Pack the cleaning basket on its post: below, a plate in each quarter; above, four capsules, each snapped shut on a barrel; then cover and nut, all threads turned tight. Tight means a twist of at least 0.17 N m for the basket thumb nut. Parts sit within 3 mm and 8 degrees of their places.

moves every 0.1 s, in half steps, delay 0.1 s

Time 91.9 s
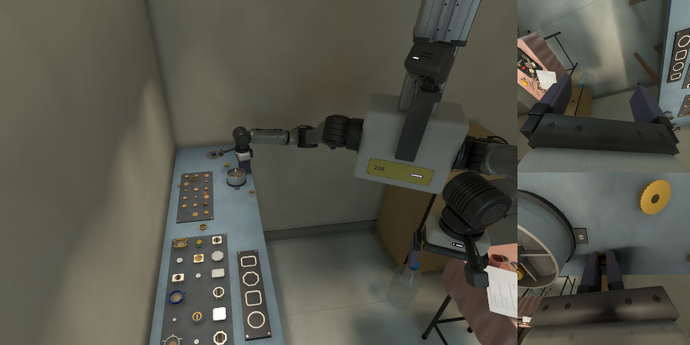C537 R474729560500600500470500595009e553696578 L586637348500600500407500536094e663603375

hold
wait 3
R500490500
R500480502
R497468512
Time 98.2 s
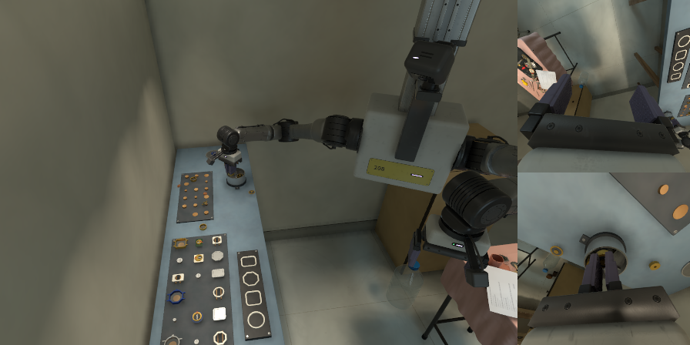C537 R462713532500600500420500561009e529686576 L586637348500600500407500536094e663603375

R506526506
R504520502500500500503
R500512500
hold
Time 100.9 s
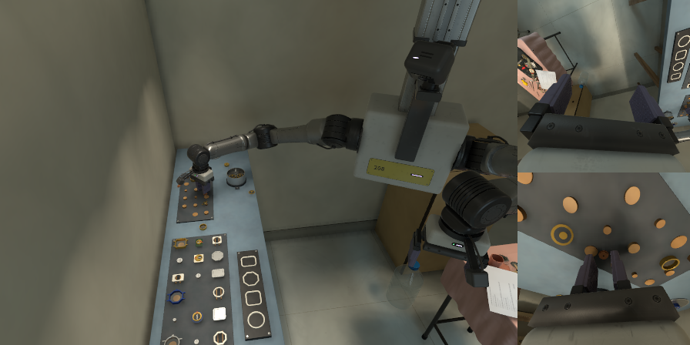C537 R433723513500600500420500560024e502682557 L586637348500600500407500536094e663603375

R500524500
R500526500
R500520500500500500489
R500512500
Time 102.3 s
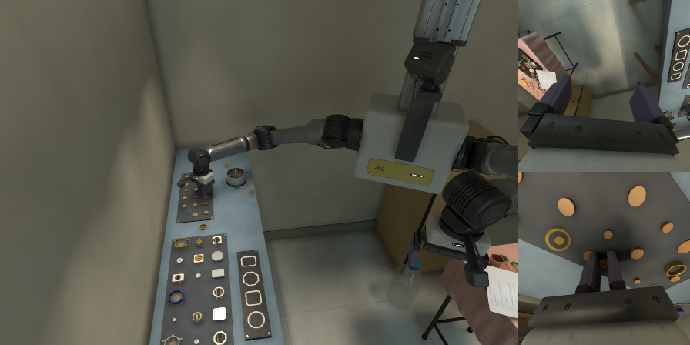C537 R433725512500600500420500561015e501682556 L586637348500600500407500536094e663603375

R507476424
R510492400
R511500390
R511500388e455474449
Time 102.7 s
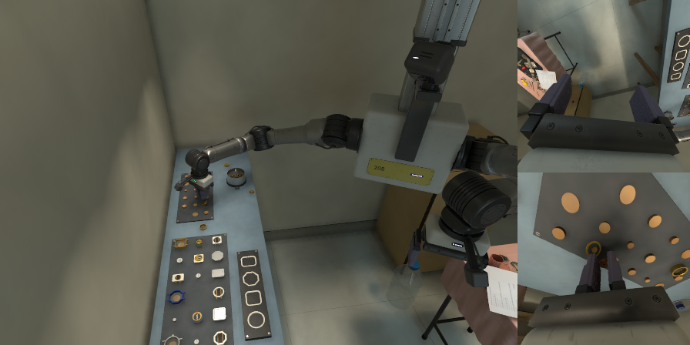C537 R435721498500600501420500561015e496681551 L586637348500600500407500536094e663603375

R511500386
R509500390
R508500406
R509502428
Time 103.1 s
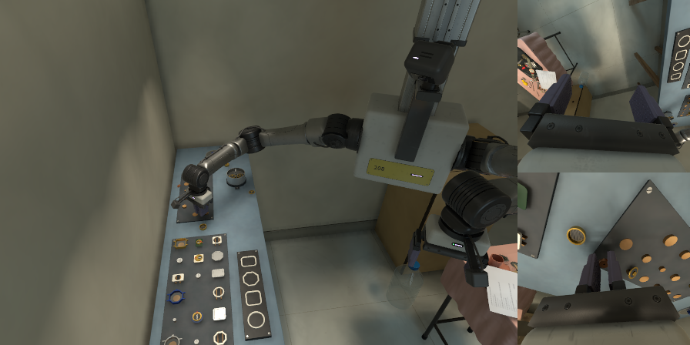C537 R437721473500600501420499560015e486674538 L586637348500600500407500536094e663603375

R505508458
R501512484
R500510498
hold
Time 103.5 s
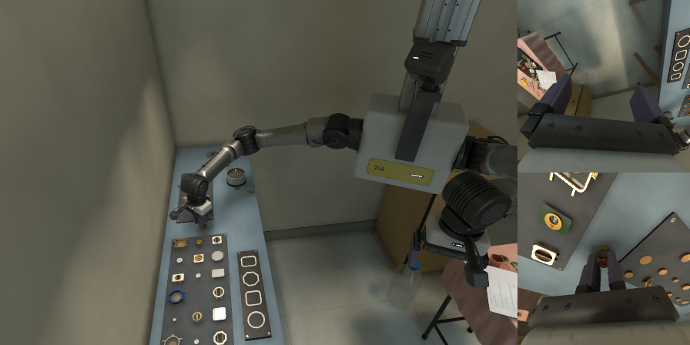C537 R438722463500600501420500561015e482671531 L586637348500600500407500536094e663603375

hold
hold
R502510500
R502522500
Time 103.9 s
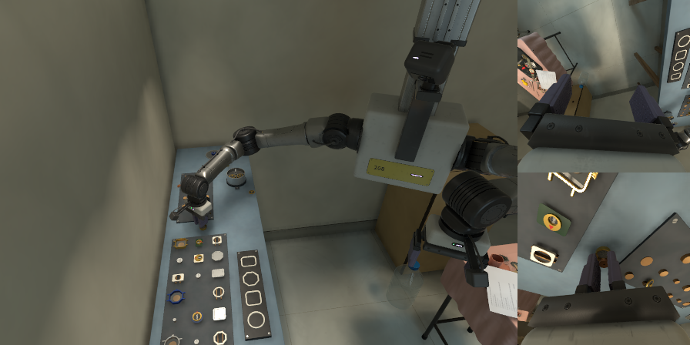C537 R438723463500600500420500561015e482672531 L586637348500600500407500536094e663603375

R502524500
R502516500500500500503
R500510500
hold
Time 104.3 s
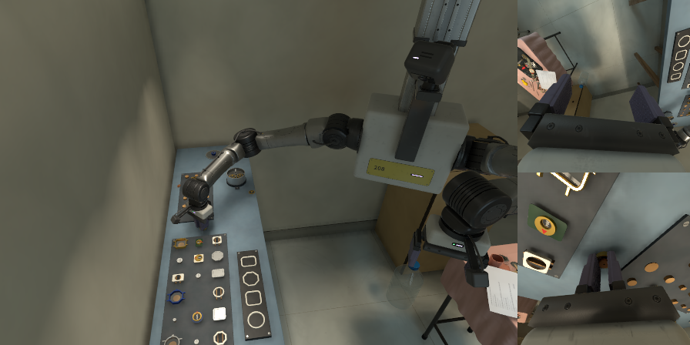C537 R438727463500600500420500561015e482674531 L586637348500600500407500536094e663603375

hold
hold
hold
hold
R500488500
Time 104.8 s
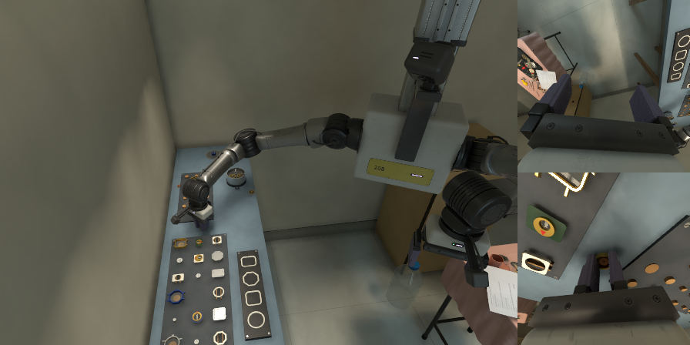C537 R438728463500600500420500561018e483674531 L586637348500600500407500536094e663603375

R500476502500504498500
R499470514507522492500
R500472530515542485500
R499482548517554479500
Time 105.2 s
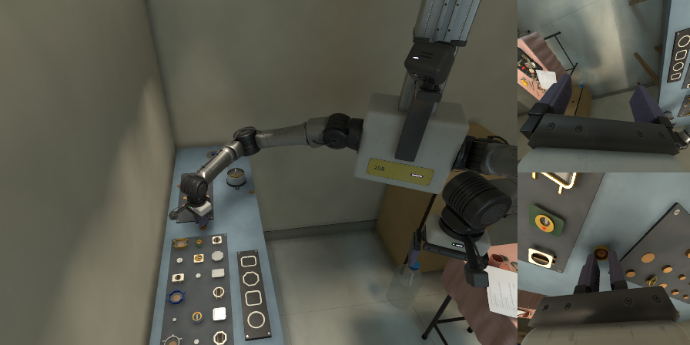C537 R438723465504600504428501569018e482672531 L586637348500600500407500536094e663603375

R496492562516562475500
R497500572512564471500e505498516
R497500572510564471500e505488522
R496498568506564470500e504484524
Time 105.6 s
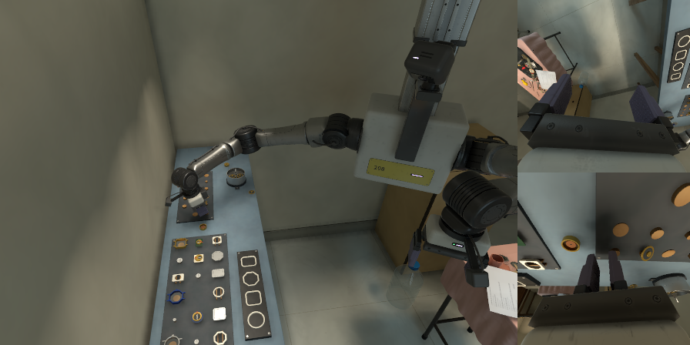C537 R438721479527596506467503594018e482671533 L586637348500600500407500536094e663603375

R496496564502566468500e508492525
R496498560498564468500e512500525
R497498554496562472500e510504525
R498498538493550478500
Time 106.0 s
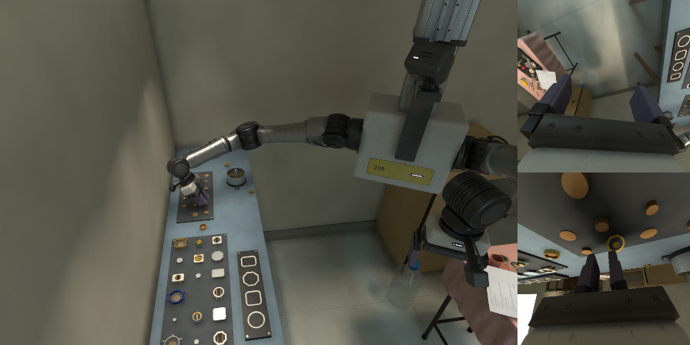C537 R437720493548587487517505598018e484669539 L586637348500600500407500536094e663603375

R497498518495534486500
R500500504497518492500
R500500500498506496500
R500500500500502500500
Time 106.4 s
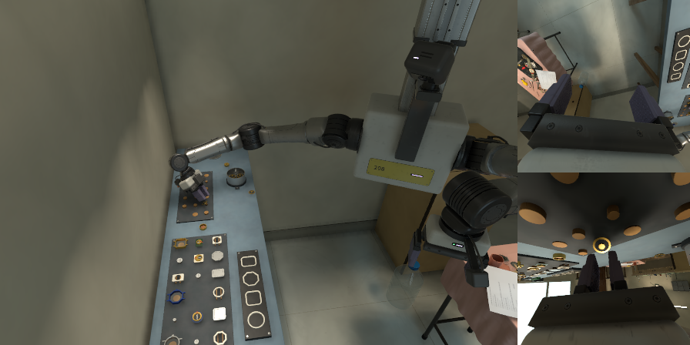C537 R436720496552581473539505592018e486672542 L586637348500600500407500536094e663603375

hold
hold
hold
R500514500
R498526500
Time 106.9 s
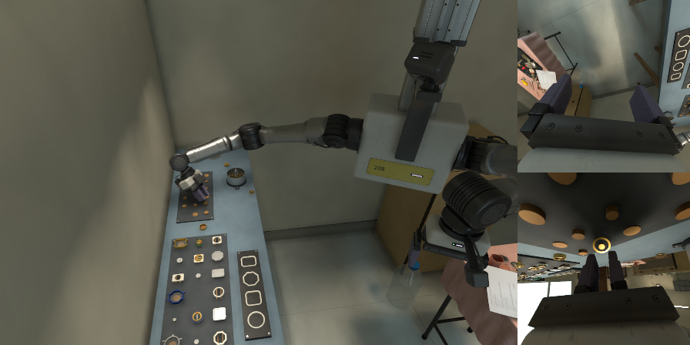C537 R436720496552581473540505592018e487672542 L586637348500600500407500536094e663603375

R500526500
R500520498500500500489
R500512500
R498506500
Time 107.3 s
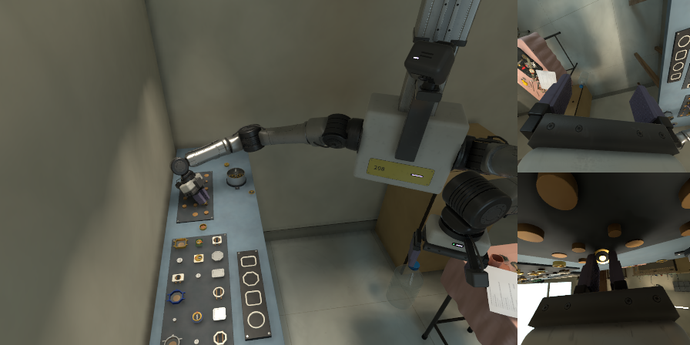C537 R436725496552581473540505592018e486674540 L586637348500600500407500536094e663603375

hold
R500500500
hold
hold
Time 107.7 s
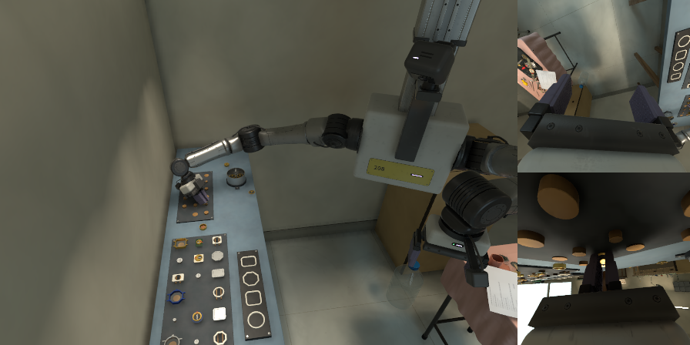C537 R436726496552581473540505592009e486674540 L586637348500600500407500536094e663603375

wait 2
R500488500
R500478496502500502500
R501476480505500510500
R505480460509498519500
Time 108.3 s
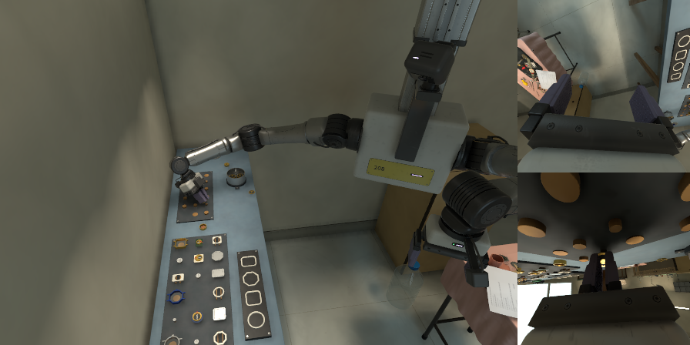C537 R436723495551582474540505592009e486673541 L586637348500600500407500536094e663603375

R508490434516498531500
R510498412521500541500e488474495
R510502400523500548500
R508502404523500548500
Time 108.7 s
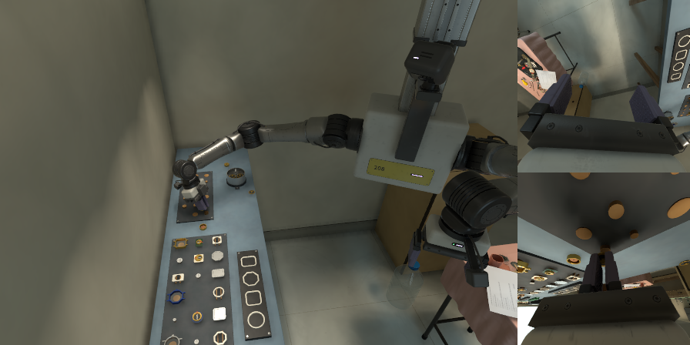C537 R438721477523597489538502593009e484667540 L586637348500600500407500536094e663603375

R507502420520500539500
R504502440514502529500
R502502468507502516500
R501502490502500506500
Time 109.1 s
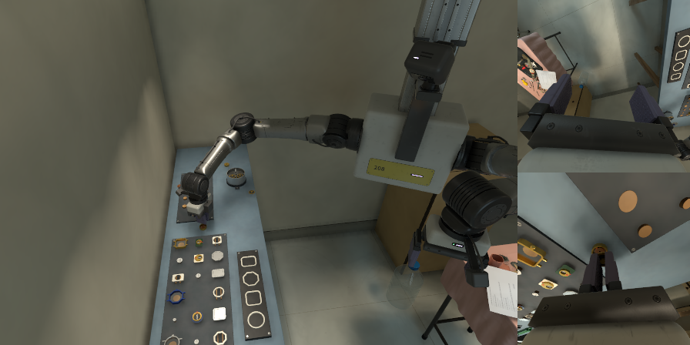C537 R439722464501600500538500592009e479658534 L586637348500600500407500536094e663603375

hold
R500502500500500500500
hold
hold
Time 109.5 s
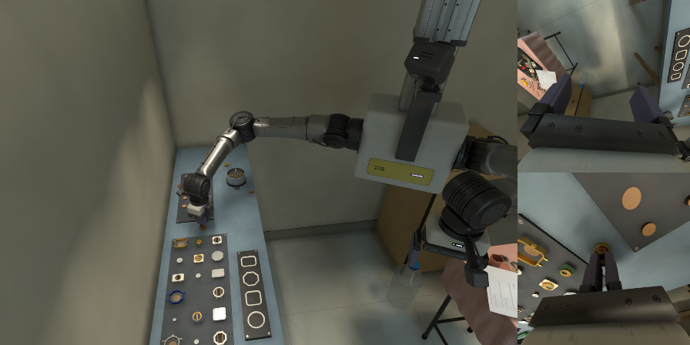C537 R440722464500600500538500592009e479656532 L586637348500600500407500536094e663603375

hold
hold
R500510500
R498520498e491474483
R498520498e489460481
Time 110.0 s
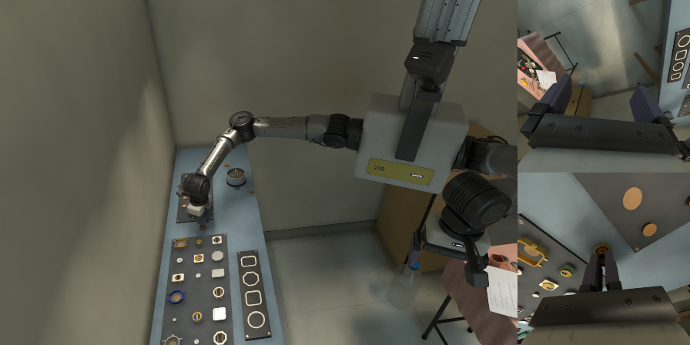C537 R439723464500600500538500592009e478655532 L586637348500600500407500536094e663603375

R498516500e491460481
R500518502e492456475
R500516500e490452469
R500520500e492464471
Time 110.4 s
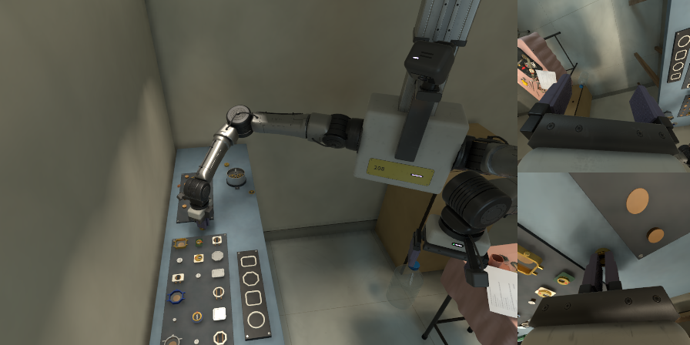C537 R439727463500600500538500592009e476646527 L586637348500600500407500536094e663603375

R504528502e494478476
R508530507
R508532507
R510534507
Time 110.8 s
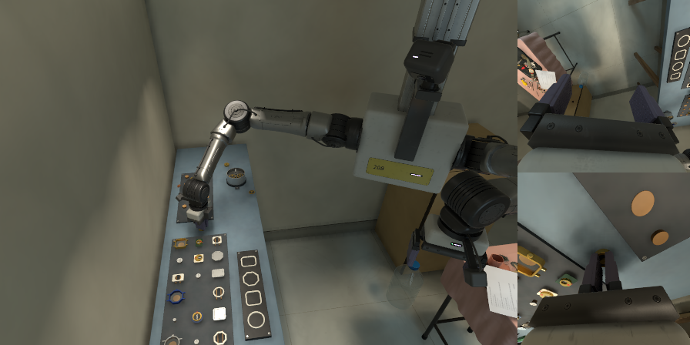C537 R438727463500600500538500592009e475640523 L586637348500600500407500536094e663603374

hold
hold
R509516509
R509498509e509550541
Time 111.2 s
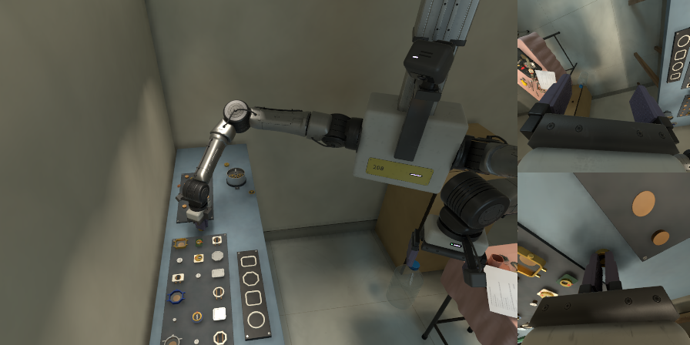C537 R438727462500600500538500592009e475641523 L586637348500600500407500536094e663603375

R510486507e513568547
R504472502e516568539
R500448502500496500500e518564535
R503426508500492500500e520554535
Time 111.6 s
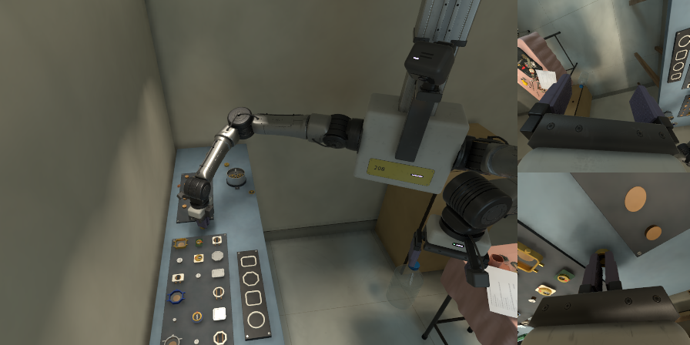C537 R439724463500600500538500592009e477652530 L587637348500600500407500536094e663603375

R514422535500482500500
R524426562500470500500
R533446584500464500500
R538472599502462500500
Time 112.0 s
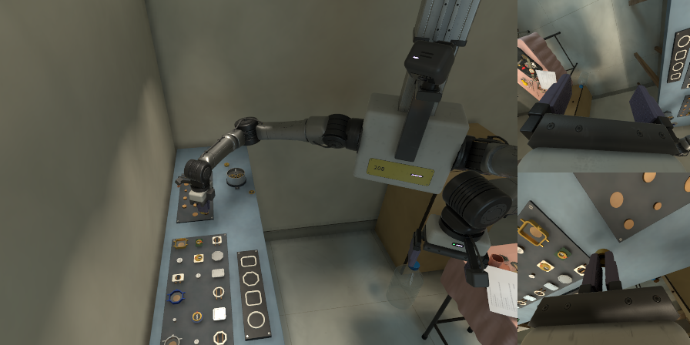C537 R442708470500600500525500597009e484666541 L586637348500600500407500536094e663603375

R541490605502462500500e565550572
R541498605500462500500e569538573
R541500605500462498500
R543502605502462498500
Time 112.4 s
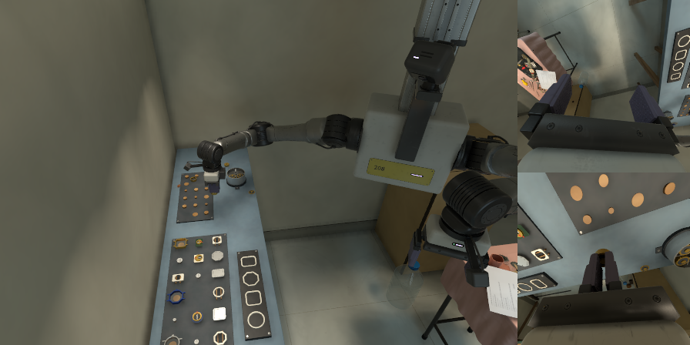C537 R451704492500600499497501600009e498678556 L586637348500600500407500536094e663603375

R541502603502460500500
R541502603500460500500
R541500603500462498500
R541500603502462498500e580490557
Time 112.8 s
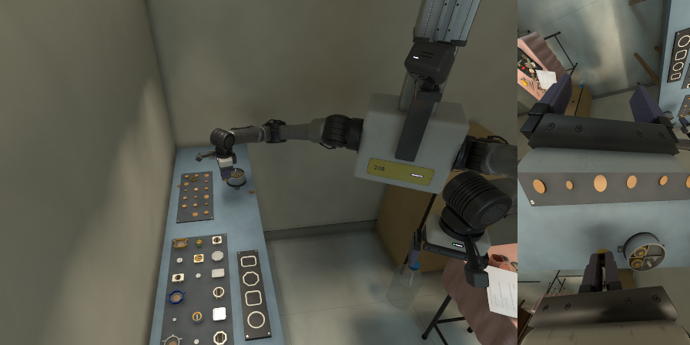C537 R460704515500600500468500595009e516683570 L586637348500600500407500536094e663603375

R542502601502462500500e583484553
R538504597500464500500
R529520576500466500500
R519538547500472500500
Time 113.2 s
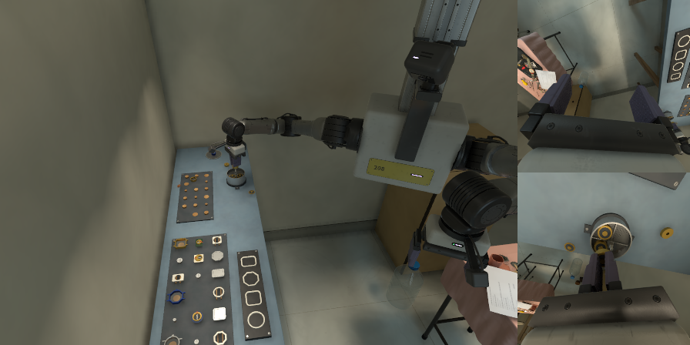C537 R470705539500600500441500580009e537680582 L586637348500600500407500536094e663603375

R511540523500484500500e530514504
R504532506e512522493
R500518500e503518492
R498508500
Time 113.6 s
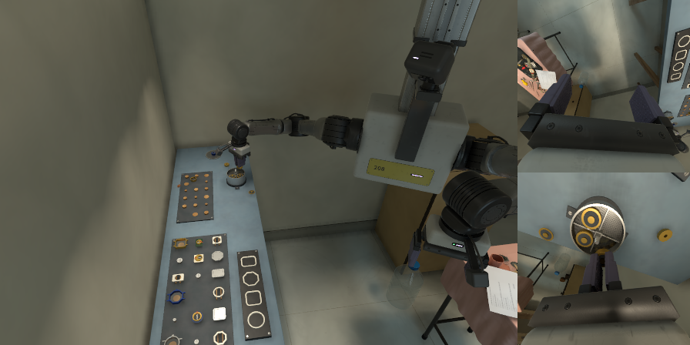C537 R472712544500600500432500574009e542683582 L586637348500600500407500536094e663603375

hold
hold
hold
R498512498
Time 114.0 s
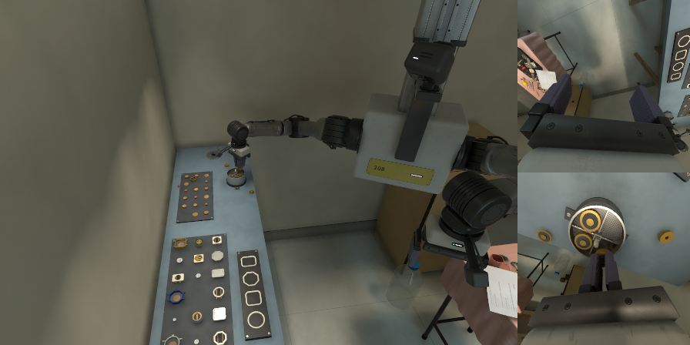C537 R472713544500600500433500574009e542684582 L586637348500600500407500536094e663603375

R498522498
R498524498
R500520498500498500504
R500512500
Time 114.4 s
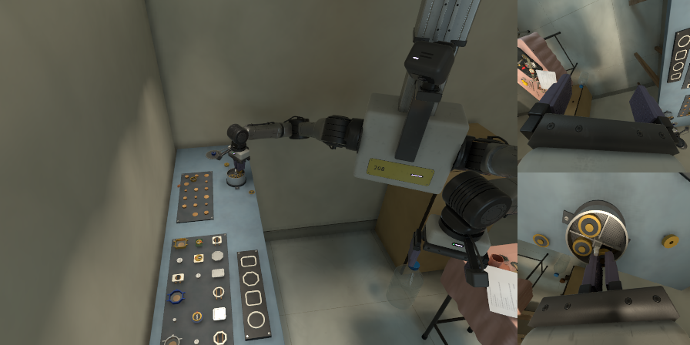C537 R471718543500600500432500573009e542686581 L586637348500600500407500536094e663603375

hold
hold
R500500500
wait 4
R504490498
